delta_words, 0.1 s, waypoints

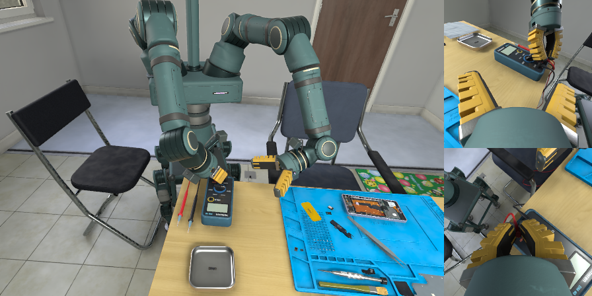R 2 468 559, 44 78 44, 70 0 -71, 8. L 131 459 535, -88 31 -36, -38 0 92, 87. Camera 1272, 2 56 83, 100 -4 0

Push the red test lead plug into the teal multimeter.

R right 0 open 5 L near 1 tipaway 0 close 1
